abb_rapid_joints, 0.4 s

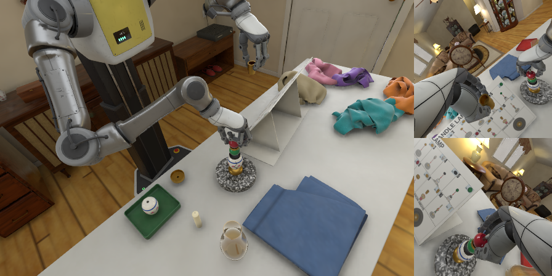R joints 33 37 -49 114 23 -76 48, 615 -126 974, 0 0 -100, 96 30 0, 31, tips 14 25 134, 26 72 135, 6 73 135, -11 43 68. L joints 67 53 -68 131 45 -80 76, 586 84 1145, 0 0 -100, -96 30 0, 20, tips 16 -33 134, 26 -71 135, 8 -68 136, -11 -47 60. Torso joints 865. Camera 848 -564 1492, -44 56 -70, 85 51 -12
T_ROB_R: MoveAbsJ [33.0,36.9,-48.7,114.2,23.0,-76.2,47.9], vmax, fine, tool0;
T_ROB_R: g_MoveTo 30.7;
T_ROB_R: Set_thumb [14.4,25.5,134.1];
T_ROB_R: Set_index [25.7,72.1,135.4];
T_ROB_R: Set_middle [6.5,72.5,135.1];
T_ROB_R: Set_ring [-10.7,43.5,67.9];
T_ROB_L: MoveAbsJ [67.4,53.0,-68.4,130.6,44.9,-80.1,75.8], vmax, fine, tool0;
T_ROB_L: g_MoveTo 20.4;
T_ROB_L: Set_thumb [15.7,-32.9,133.8];
T_ROB_L: Set_index [25.9,-71.0,135.3];
T_ROB_L: Set_middle [7.6,-68.1,135.6];
T_ROB_L: Set_ring [-10.9,-46.8,60.3];
Set_torso [864.9];

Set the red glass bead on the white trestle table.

T_ROB_R: MoveAbsJ [33.1,37.0,-48.6,114.6,23.3,-76.5,47.9], vmax, fine, tool0;
T_ROB_R: g_MoveTo 16.0;
T_ROB_R: Set_thumb [16.1,40.7,130.6];
T_ROB_R: Set_index [24.6,64.4,133.6];
T_ROB_R: Set_middle [6.2,66.1,132.7];
T_ROB_R: Set_ring [-10.7,44.5,62.8];
T_ROB_L: g_MoveTo 5.6;
T_ROB_L: Set_thumb [11.7,-51.1,127.8];
T_ROB_L: Set_index [24.1,-59.4,132.2];
T_ROB_L: Set_middle [6.7,-61.6,133.1];
T_ROB_L: Set_ring [-10.9,-46.9,60.3];
